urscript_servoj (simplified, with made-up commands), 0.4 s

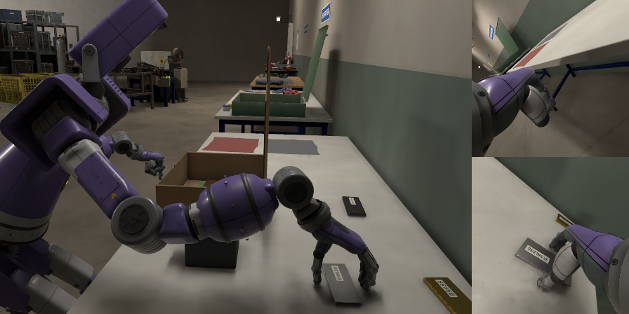R joints 76 43 -11 71 38 -73 6, 644 -452 816, 1 0 -100, 98 -19 1, 74, tips 15 3 124, 21 91 125, 4 91 125, -13 91 122. L joints -17 18 48 137 26 -52 24, 275 476 752, 21 14 -97, -80 -55 -25, 0, tips 21 -44 80, 18 -48 125, 6 -44 75, -10 -40 66. Torso joints 318. Base. Camera 314 -1129 1251, 16 95 -25, 99 -17 1
right: servoj([1.3244, 0.7473, -0.1994, 1.2332, 0.6678, -1.2742, 0.0972])
right: rq_move(60)
right: set_thumb([0.015, 0.003, 0.124])
right: set_index([0.021, 0.091, 0.125])
right: set_middle([0.004, 0.091, 0.125])
right: set_ring([-0.013, 0.091, 0.122])
left: servoj([-0.3016, 0.3057, 0.8296, 2.3879, 0.4598, -0.9034, 0.4229])
left: rq_move(255)
left: set_thumb([0.021, -0.044, 0.080])
left: set_index([0.018, -0.048, 0.125])
left: set_middle([0.006, -0.044, 0.075])
left: set_ring([-0.010, -0.040, 0.066])
set_torso([0.318])
set_base([0.000, 0.000, 0.0000])

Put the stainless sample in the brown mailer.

right: servoj([1.3216, 0.7459, -0.1994, 1.2308, 0.6669, -1.2698, 0.0964])
right: rq_move(79)
right: set_thumb([0.015, 0.008, 0.124])
right: set_index([0.021, 0.086, 0.125])
right: set_middle([0.004, 0.087, 0.125])
right: set_ring([-0.013, 0.088, 0.122])
left: set_middle([0.007, -0.043, 0.075])
left: set_ring([-0.010, -0.040, 0.067])
